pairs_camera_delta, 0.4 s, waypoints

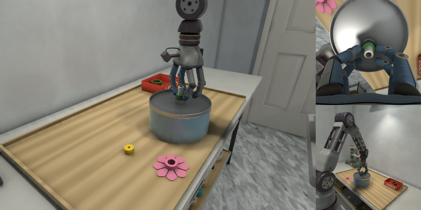R 88 -40 606, -1 90 44, -52 -38 77, 33, tips 19 -24 146, 18 25 147, -18 24 146, -18 -25 146. Base. Camera 362, 1 -90 -44

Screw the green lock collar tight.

position x=-14 y=-4 z=+8 rotation rx=+0.6 ry=-48.9 rz=-23.8 grip=-1 thumb thumb_x=+0 thumb_y=+0 thumb_z=+0 index index_x=+0 index_y=+0 index_z=+0 middle middle_x=+0 middle_y=+0 middle_z=+0 ring ring_x=+0 ring_y=+1 ring_z=+0 | base forward=+0 left=+0 turn_left=+0.0
